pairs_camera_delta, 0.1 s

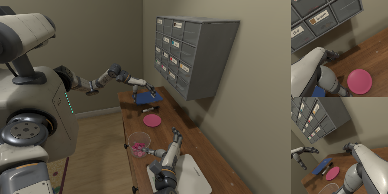R 54 170 552, -43 -27 86, 85 -45 28, 96, tips 15 -28 114, 21 121 115, 4 122 115, -13 123 112, -28 116 93. L -5 3 773, 29 87 39, -94 33 -3, 96, tips 15 12 123, 21 -106 124, 4 -106 125, -13 -107 122, -28 -104 102. Camera 592, 0 -84 -55

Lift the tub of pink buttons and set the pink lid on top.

R: position x=-11 y=+21 z=+6 rotation rx=-4.1 ry=-4.5 rz=-1.2 thumb thumb_x=+0 thumb_y=+0 thumb_z=+0 index index_x=+0 index_y=+0 index_z=+0 middle middle_x=+0 middle_y=+0 middle_z=+0 ring ring_x=+0 ring_y=+0 ring_z=+0 little little_x=+0 little_y=+2 little_z=-3 | L: position x=+7 y=+35 z=+13 rotation rx=+4.7 ry=-0.3 rz=+7.9
